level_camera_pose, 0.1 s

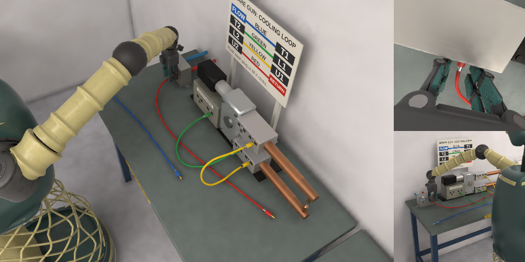R -118 1252 1379, -1 100 -1, 51 0 -86, 35. Camera 1321, 1 78 63, 100 -1 0
R470813595499600499551500414035

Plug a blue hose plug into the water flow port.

R464808593499600499555500417035
